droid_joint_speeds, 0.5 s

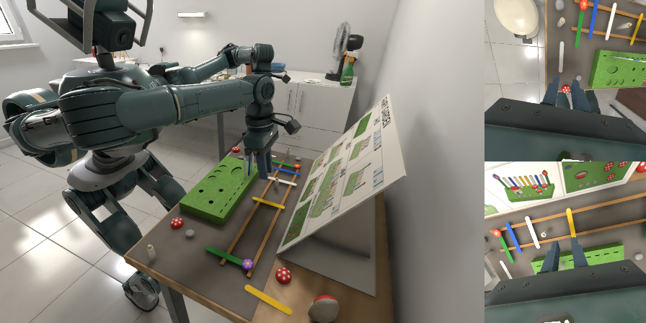R joints 109 8 -100 76 -79 84 -114, 517 12 95, 16 0 -99, 1 -100 0, 23. L joints 130 69 -112 116 -65 83 -141, 398 261 131, 11 -25 -96, -13 -96 24, 24. Torso joints 235. Base. Camera 671 -448 432, -37 76 -54, 90 44 0

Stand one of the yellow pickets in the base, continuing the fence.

[-0.32, -0.44, 0.00, -1.29, 0.28, 0.49, -0.83, 0.79, 0.00, 0.00, 0.00, 0.00, 0.00, 0.00, 0.00, 0.78, 0.000, 0.000, 0.000, 0.000]
